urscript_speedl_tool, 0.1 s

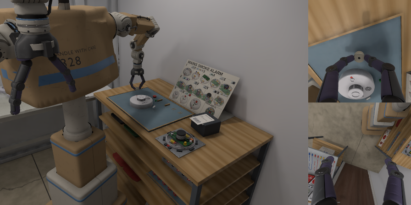R -241 243 491, 0 100 0, 55 0 83, 126, tips 0 -74 146, 0 74 147. L -90 644 1505, 0 100 1, 93 0 37, 22, tips 0 18 146, 0 -20 146. Base. Camera 707, 2 45 89, 100 -5 0

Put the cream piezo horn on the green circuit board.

speedl(in_tool([-0.004, -0.001, 0.001, 0.00, 0.00, 0.00]), a=5) # right
rq_move(0) # right
set_thumb([0.000, 0.000, 0.000]) # right
set_index([0.000, 0.000, 0.000]) # right
speedl(in_tool([-0.250, 0.047, -0.042, -0.02, -0.07, 0.21]), a=5) # left
rq_move(240) # left
set_thumb([0.000, 0.000, 0.000]) # left
set_index([0.000, 0.000, 0.000]) # left
set_base([0.000, 0.000, 0.00])
